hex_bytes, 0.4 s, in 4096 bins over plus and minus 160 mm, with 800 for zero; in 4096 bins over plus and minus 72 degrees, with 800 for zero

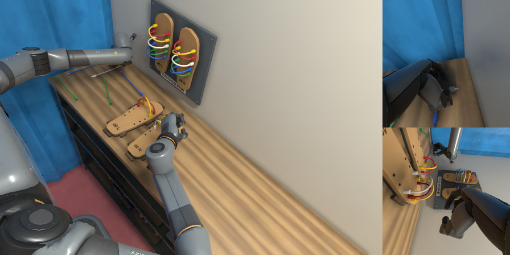R 68 643 557, 67 50 55, -46 -31 83, 8, tips 17 29 108, 25 64 109, 6 44 75, -13 40 67. L -265 764 1050, 23 94 23, 90 -12 -41, 8, tips 17 -29 108, 25 -64 109, 6 -44 75, -13 -40 67. Base. Camera 779, 12 75 65, 99 -15 0

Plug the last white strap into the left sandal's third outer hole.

800800800800800800E878008008008008008008008008008008008007A57F8836802814802EA0800800800800800800800800800800800800800800800
